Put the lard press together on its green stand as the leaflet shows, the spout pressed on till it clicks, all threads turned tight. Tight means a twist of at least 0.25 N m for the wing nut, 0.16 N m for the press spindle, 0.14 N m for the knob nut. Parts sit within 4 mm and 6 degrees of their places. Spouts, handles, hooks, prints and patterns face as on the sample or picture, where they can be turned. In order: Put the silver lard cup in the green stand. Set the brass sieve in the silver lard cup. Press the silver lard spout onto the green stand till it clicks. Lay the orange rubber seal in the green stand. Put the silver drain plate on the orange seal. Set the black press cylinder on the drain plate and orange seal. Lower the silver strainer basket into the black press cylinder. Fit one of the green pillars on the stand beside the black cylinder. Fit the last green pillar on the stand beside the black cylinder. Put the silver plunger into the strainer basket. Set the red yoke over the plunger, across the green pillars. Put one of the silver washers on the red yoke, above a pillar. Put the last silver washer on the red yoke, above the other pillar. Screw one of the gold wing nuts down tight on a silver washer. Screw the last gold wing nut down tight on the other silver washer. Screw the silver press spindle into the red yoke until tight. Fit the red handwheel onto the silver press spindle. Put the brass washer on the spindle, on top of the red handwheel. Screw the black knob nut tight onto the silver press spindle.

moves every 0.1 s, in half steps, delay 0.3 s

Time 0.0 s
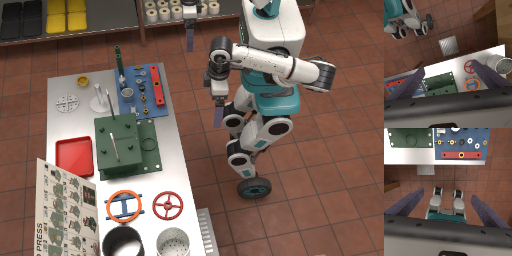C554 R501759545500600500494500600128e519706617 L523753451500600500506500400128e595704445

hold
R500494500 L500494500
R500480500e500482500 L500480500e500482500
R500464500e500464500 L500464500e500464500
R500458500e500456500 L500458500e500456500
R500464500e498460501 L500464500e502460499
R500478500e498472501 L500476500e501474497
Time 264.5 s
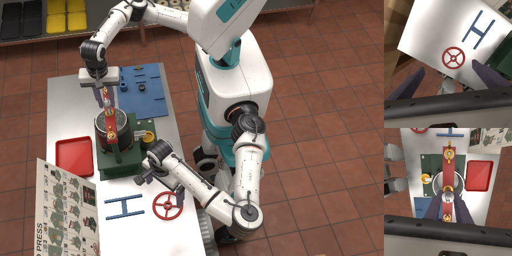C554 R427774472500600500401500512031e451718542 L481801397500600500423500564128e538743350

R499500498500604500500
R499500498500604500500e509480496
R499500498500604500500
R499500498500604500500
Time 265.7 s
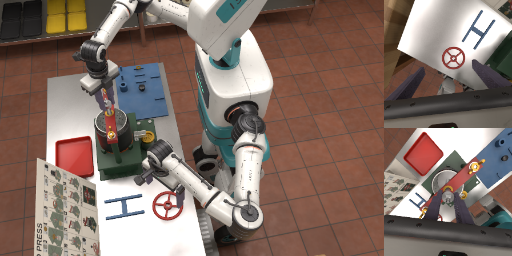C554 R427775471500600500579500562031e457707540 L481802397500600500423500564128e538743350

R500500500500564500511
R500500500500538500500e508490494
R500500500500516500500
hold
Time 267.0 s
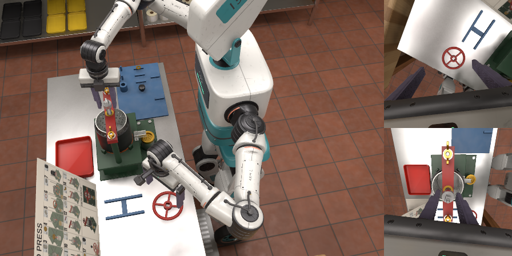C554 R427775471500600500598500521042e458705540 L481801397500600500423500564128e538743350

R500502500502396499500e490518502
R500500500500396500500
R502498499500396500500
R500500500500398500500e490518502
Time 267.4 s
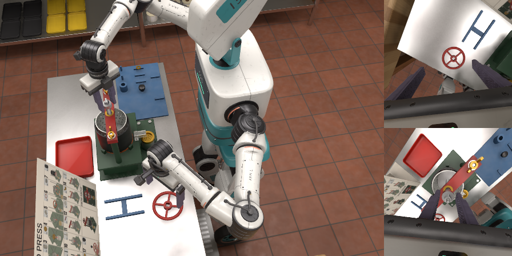C554 R427775472500600500554500584042e456709541 L481801397500600500423500564128e539743350

R498500501502398499500
R500500500500396500500e491516500
R500502500500396500500
R500502500500396500500e494514501
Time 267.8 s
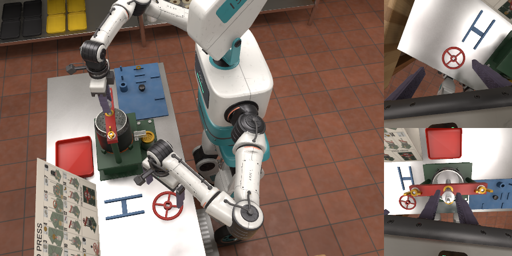C554 R427775471500600500480500598042e453713541 L481801397500600500423500564128e538743350

R500500500500396500500
R500498500500396500500
R500500500500396500500e493514499
R500500500500396500500
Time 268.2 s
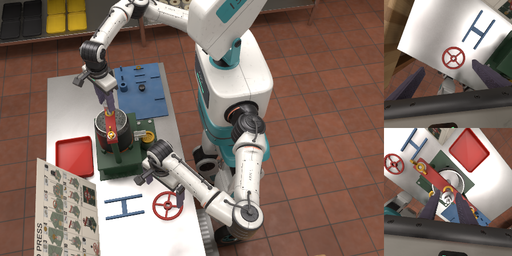C554 R427775471500600500416500555042e452717542 L481801397500600500423500564128e538743350

R500500500500396500500
R500500500500396500500e497510499
R500502500500396500500
R500500500501396502500
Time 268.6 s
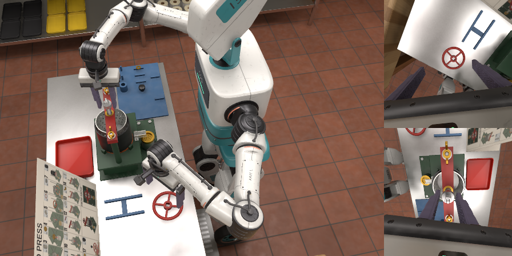C554 R427775471500600500402500479042e450721542 L481801397500600500423500564128e538742350

R500500500500396500500e496512502
R500500500500396500500
R500500500500396500500
R502500499500396500500e497508499
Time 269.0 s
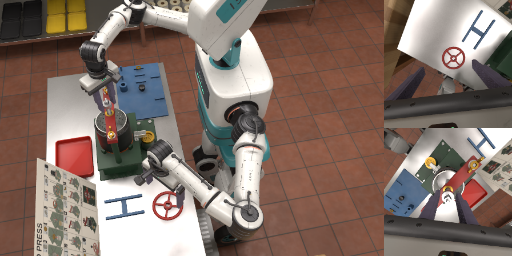C554 R427775472500600500446500416042e449723541 L481801397500600500423500564128e538743350

R499500498500398500500
R500500500500398500500
R500502500500396500500e498508501
R500500500500398500500
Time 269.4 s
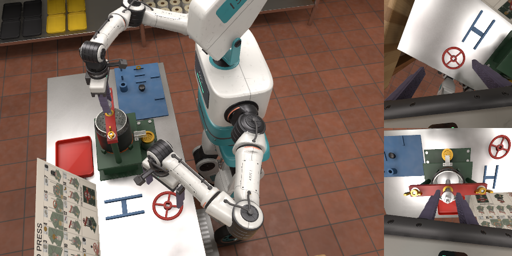C554 R427775471500600500521500402042e449725541 L481801397500600500423500564128e538743350

R500500500500414500500
R500500500499436498481
R500500500500462500500
R500500500500484500500
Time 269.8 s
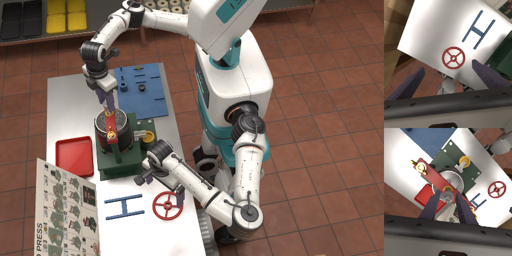C554 R427775471500600500581500441042e448728541 L481801397500600500423500564128e538743350

hold
hold
hold
R500500500500500500491
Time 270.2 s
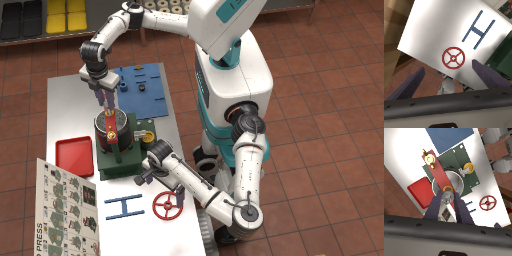C554 R427775471500600500590500456031e448728540 L481801397500600500423500564128e538743350

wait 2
R500500500500526500500e502490499
R500500500500554500500
R500500500500578500500
R500500500500594500500
R502500499500602500500e503488503
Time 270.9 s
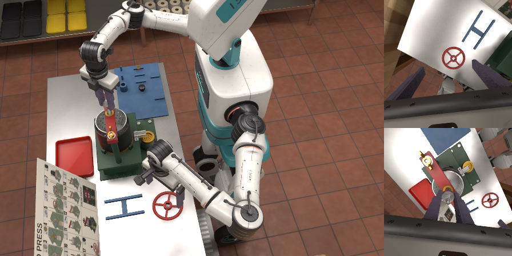C554 R427775471500600500580500440031e448727541 L481801397500600500423500564128e538743350

R502500499500604500500
R502500499500604500500
R502500499500604500500e504486500
R502500499500604500500
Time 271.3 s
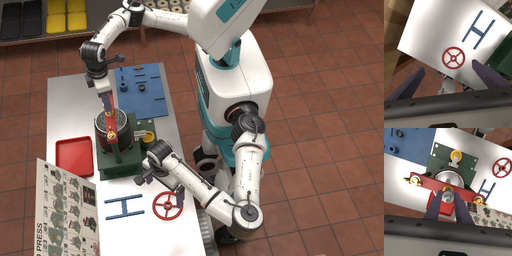C554 R427775472500600500518500402031e449725541 L481801397500600500423500564128e538742350

R502500499500604500500
R502500499500604500500e504488500
R501500497500604500500
R501500497500604500500
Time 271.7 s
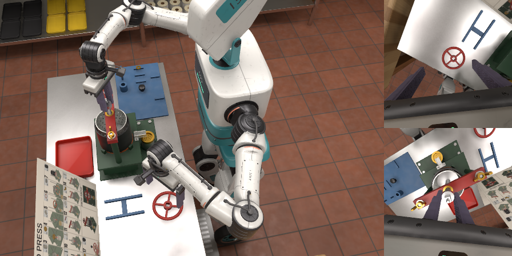C554 R427775472500600500443500418031e449723542 L481801397500600500423500564128e538743350

R501500497500604500500e504486500
R501500497500604500500
R501500497500604500500e506482499
R499500498500604500500
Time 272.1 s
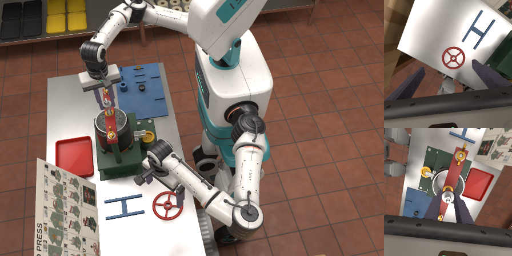C554 R427775472500600500402500482031e450721542 L481801397500600500423500564128e538743350

R499500498500604500500
R499500498500604500500e507482497
R499500498500604500500
R499500498500604500500
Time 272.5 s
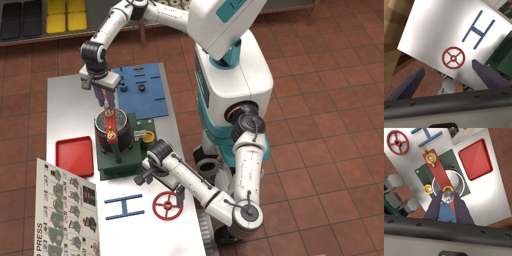C554 R427775472500600500418500557031e451718542 L481801397500600500423500564128e538742350

R499500498500604500500e510480493
R499500498500604500500
R499500498500604500500
R499500498500604500500e511482495
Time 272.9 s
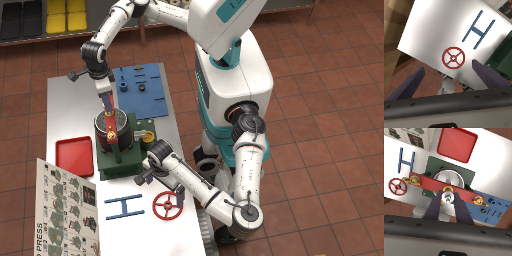C554 R427776472500600500482500598031e453714542 L481801397500600500423500564128e538743350

R500500500500604500500
R500500500500604500500
R500500500500604500500e512478493
R500500500500604500500
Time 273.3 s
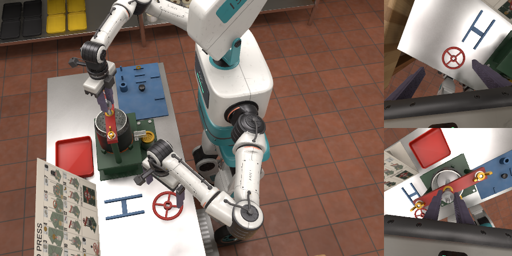C554 R427776471500600500557500582031e456710541 L481801397500600500423500564128e538743350

R500500500500600500500
R500500500500586500500e512482493
R500500500500566500511
R500500500500538500500
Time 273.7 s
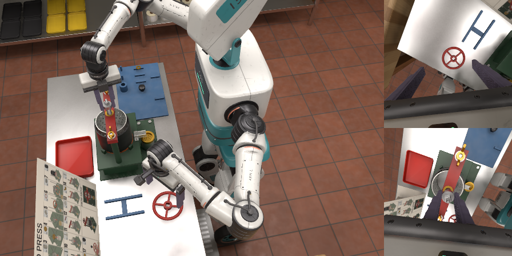C554 R427776471500600500598500519031e458706540 L481801397500600500423500564128e538743350

R500500500500514500500
hold
R500500500500500500500
hold
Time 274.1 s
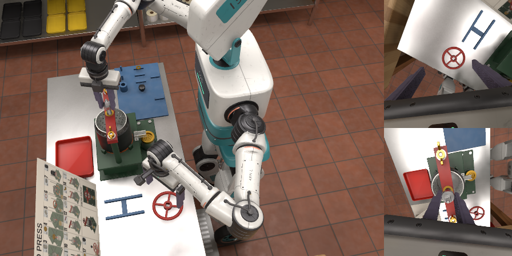C554 R427776471500600500599500486042e459704539 L481801397500600500423500564128e538743350

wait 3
R500500500500476500500
R500500500500448500500
R500500500500424500500e491512504
R500500500500408500500
R500500500500400500500
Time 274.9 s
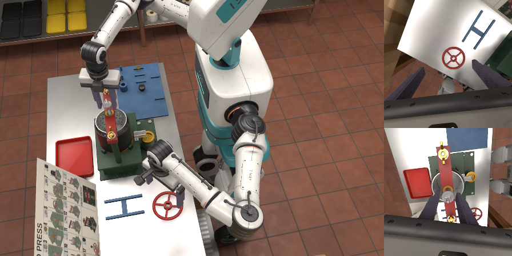C554 R427776471500600500600500505042e458705540 L481801397500600500423500564128e538743350

R500502500500400500500e488518503
R500500500502400499500
R501500502502398499500
R500500500500398500500e491516504
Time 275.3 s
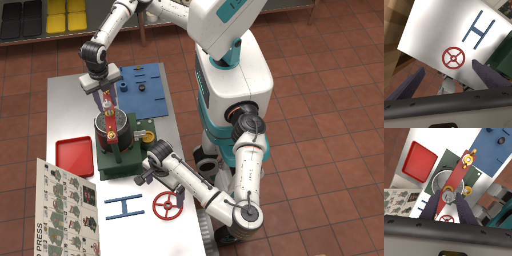C554 R427776471500600500571500570042e456709541 L481801397500600500423500564128e539743350

R500500500500398500500
R500500500500400500500
R500500500500400500500e492516501
R500500500500398500500
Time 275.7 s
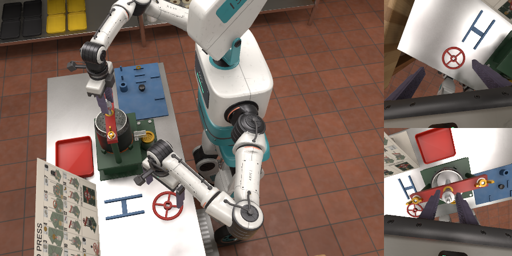C554 R427776471500600500502500600042e454713541 L481801397500600500423500564128e538743350

R500500500500398500500e493514499
R500500500500398500500
R500500500500400500500
R500500500500400500500e495512498
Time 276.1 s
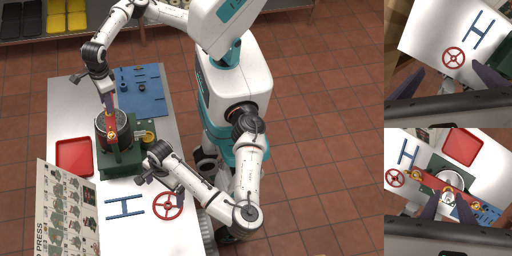C554 R427776471500600500433500574042e452717542 L481801397500600500423500564128e538743350

R500502500500402500500
R500500500500416500500
R500500500500436500481
R500500500500464500500
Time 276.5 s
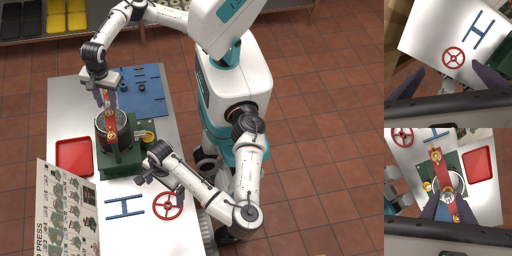C554 R427776471500600500400500508042e450720542 L481801397500600500423500564128e538743350

R500500500501486502500
R500500500501496502500
Re502492499
R500500500500500500500
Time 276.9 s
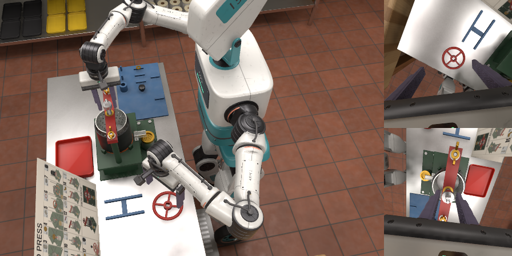C554 R427776471500600500403500476031e450722542 L481801397500600500423500564128e538743350

R500500500500500500491
hold
hold
R500500500500526500500
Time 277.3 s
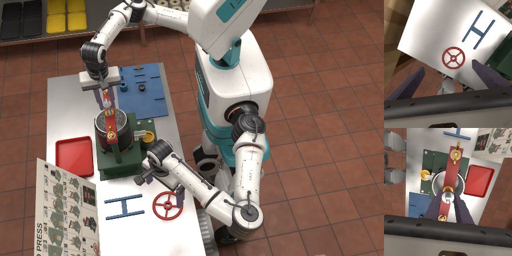C554 R427776471500600500403500476031e450721542 L481801397500600500423500564128e538742350

R500500500500556500500
R500500500500580500500e505486498
R500500500500598500500
R500500500500606500500
R500500500500608500500e507484501
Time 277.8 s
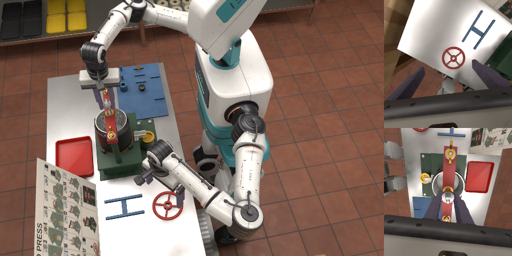C554 R427776471500600500400500504031e451720542 L481801397500600500423500564128e538743350

R500500500500608500500
R500500500500608500500e509482500
R500500500500606500500
R502500499500606500500e509480496
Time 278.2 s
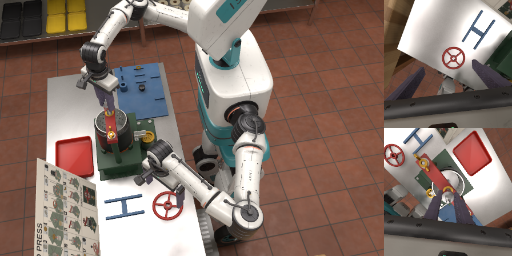C554 R427776472500600500433500574031e452716542 L481801397500600500423500564128e538743350

R502500499500608500500
R502500499500608500500
R502500499500608500500e513478494
R502500499500608500500
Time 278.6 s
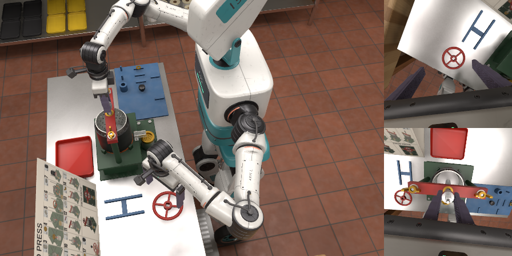C554 R427776472500600500507500600031e454713542 L481801397500600500423500564128e538743350

R502500499500608500500
R502500499500604500500e512480493
R501500497500588500500
R501500497500568500500
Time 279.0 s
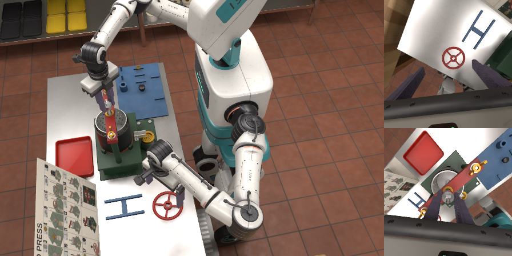C554 R427776472500600500578500563031e456709541 L481801397500600500423500564128e538743350

R499500498500538500500
R500500500500514500500
R500500500
hold
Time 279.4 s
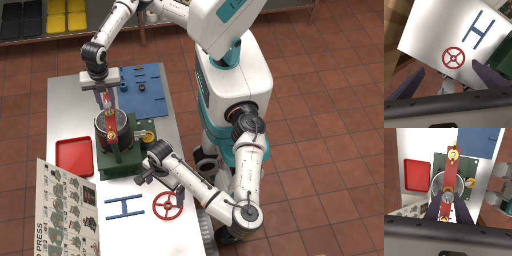C554 R427777471500600500599500510031e458706540 L481801397500600500423500564128e538743350

R500500500500502500513
hold
hold
hold
hold
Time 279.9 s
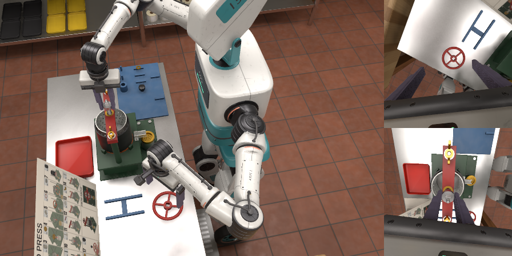C554 R427777471500600500600500508033e458706540 L481801397500600500423500564128e538743350

hold
R500480500 L501516506500504500460
R500458500e513482494 L500536515500508500460
R501432502e518474492 L500558526500514500460
R499418507e519476494 L500576530501518502460
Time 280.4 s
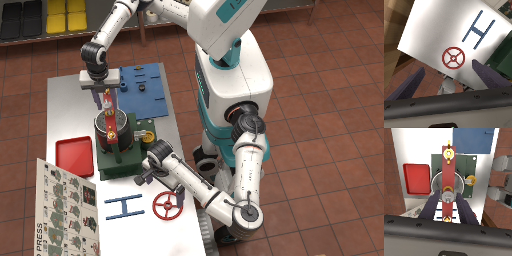C554 R427776472500600500600500507044e458705540 L481802397500600500423500564128e538743350

R497432523e515480509 L501588532501520502460
R495460544 L500592530500518500461
R491498569 L501594523500512500500
R487528586 L500588515501508502500
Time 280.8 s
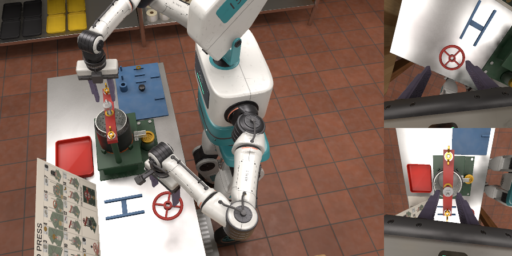C554 R427761473500600500600500507044e462700540 L481816403500600500431500572077e534747351

R488544593e498512586 L501568506
R488546593e504514583 L500546500
R488546593e507520582 L500524500500500500500
R488546593e508526579
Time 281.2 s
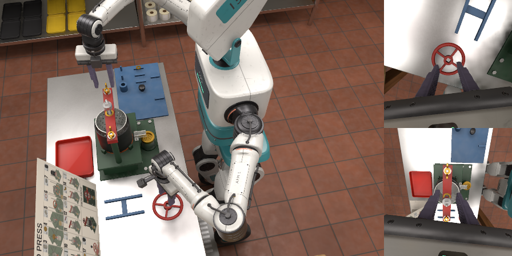C554 R425762488500600500600500507044e462701556 L481836407500600500438500578048e529753352

R489546594e511528576
R489546594e514530572
R488546593e517532569
R488548593e519534564
